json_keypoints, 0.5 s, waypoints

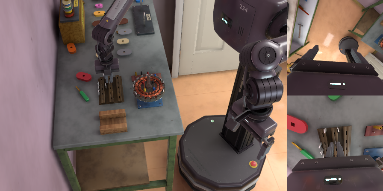R 514 -367 44, 0 0 -100, -90 43 0, 10. L 460 407 468, 0 0 -100, 0 -100 0, 110. Base. Camera 952 705 1269, -33 -56 -76, -85 53 -3
{"right": {"points": [514.0, -367.2, 163.7, 528.1, -373.6, 43.7, 500.7, -360.6, 43.6]}, "left": {"points": [460.1, 407.2, 588.3, 459.8, 342.1, 468.3, 459.8, 472.1, 468.2]}, "base": [0.0, 0.0, 0.000]}

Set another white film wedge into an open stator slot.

{"right": {"points": [514.3, -366.7, 163.1, 523.7, -370.9, 43.1, 505.3, -362.4, 43.1]}, "left": {"points": [459.9, 407.1, 588.3, 459.6, 342.0, 468.4, 459.6, 472.0, 468.3]}, "base": [-0.1, -0.1, 0.000]}
